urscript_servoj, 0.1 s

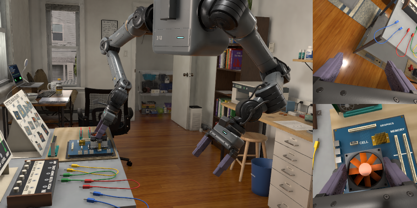R joints 10 73 -92 121 34 -55 -95, 233 -357 99, 45 -18 -87, -38 -92 -1, 79. L joints -54 3 38 129 -62 -23 -137, 192 330 171, 53 -28 -80, -8 -96 28, 94. Torso joints 612. Camera 858 932 517, -60 -78 -18, -80 60 3
servoj([0.1736, 1.2661, -1.6030, 2.1180, 0.6021, -0.9633, -1.6597]) # right
rq_move(41) # right
servoj([-0.9341, 0.0599, 0.6690, 2.2461, -1.0807, -0.3967, -2.3954]) # left
rq_move(0) # left
set_torso([0.612])

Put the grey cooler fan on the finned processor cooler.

servoj([0.1719, 1.2552, -1.6025, 2.1013, 0.5985, -0.9587, -1.6547]) # right
rq_move(68) # right
